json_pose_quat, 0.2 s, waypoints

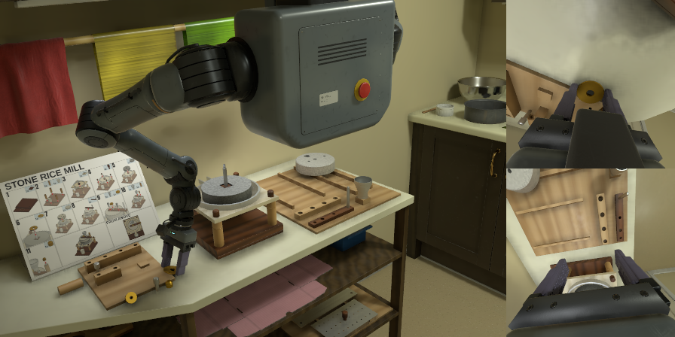R 385 -266 273, 0 0 -100, -100 -2 0, 86. L 335 249 19, 0 31 -95, -96 -27 -9, 49. Base. Camera -775 689 776, 77 -51 -37, -57 -82 -6
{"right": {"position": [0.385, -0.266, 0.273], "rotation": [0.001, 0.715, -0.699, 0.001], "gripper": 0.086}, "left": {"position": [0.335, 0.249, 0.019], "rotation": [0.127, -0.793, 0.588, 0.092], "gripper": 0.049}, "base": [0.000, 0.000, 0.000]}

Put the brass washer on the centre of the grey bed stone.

{"left": {"position": [0.335, 0.248, 0.030], "gripper": 0.039}}
